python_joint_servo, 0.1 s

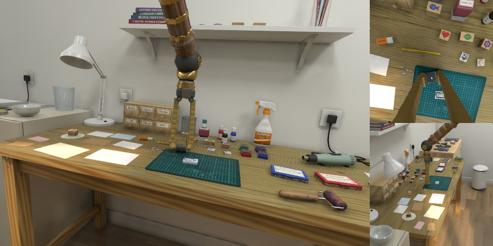R joints 7 39 94 0 48 -27, 928 -118 42, 0 0 -100, 33 -94 0, 39. Camera 191 -308 282, 95 24 -20, 26 -96 8
arm.servo_j([0.128, 0.684, 1.632, -0.006, 0.830, -0.464])
arm.gripper.move(0.039)

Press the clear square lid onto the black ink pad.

arm.servo_j([0.128, 0.683, 1.631, -0.006, 0.831, -0.463])
arm.gripper.move(0.030)
